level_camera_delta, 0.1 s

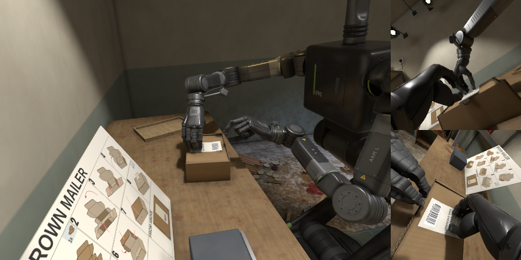R -7 388 792, 0 100 -1, -16 -1 -99, 25, tips 15 27 124, 21 68 125, 4 66 125, -13 68 122, -27 70 109. L 103 362 795, -90 43 -1, 43 90 0, 17, tips 15 -31 125, 24 -63 126, 6 -62 125, -10 -40 66, -21 -39 60. Base. Camera 1277, -2 39 92, 100 6 0

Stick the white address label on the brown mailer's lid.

R500507502501500499508t496494501i500500500m500505502r500500500l500500500 L501498494500500499506t500504500i500496500m500496500r500500500l500500500 B500500500
